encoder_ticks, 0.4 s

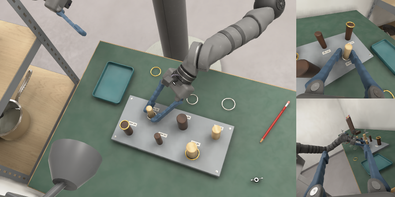R joints -25 21 41 144 -93 84 -55, 326 -230 225, 54 84 -7, 80 -54 -28, 124. L joints 41 21 -51 96 -148 61 -23, 615 -65 41, 46 -67 -58, -84 -54 -4, 28. Camera 1005 64 1036, -41 -13 -90, 2 99 -15
1761,2291,2516,3684,986,3008,1417,124,2515,2282,1466,3142,361,2737,1791,28

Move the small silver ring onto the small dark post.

1761,2291,2516,3684,986,3008,1417,124,2504,2278,1459,3152,338,2740,1807,28
